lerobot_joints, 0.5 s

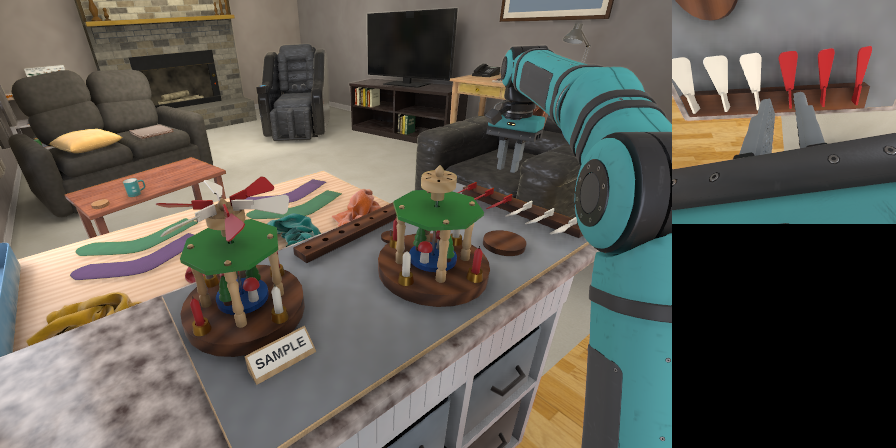R joints 55 20 69 0 91 35, 526 -650 1009, 1 0 -100, 100 0 1, 22. Camera 177 256 1350, 64 -60 -48, -70 -71 -5
{"j1.pos": 54.5, "j2.pos": 20.1, "j3.pos": 69.0, "j4.pos": 0.3, "j5.pos": 90.6, "j6.pos": 35.3, "grip.pos": 20}

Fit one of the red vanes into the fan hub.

{"j1.pos": 56.1, "j2.pos": 23.6, "j3.pos": 70.9, "j4.pos": 0.0, "j5.pos": 84.9, "j6.pos": 43.3, "grip.pos": 20}
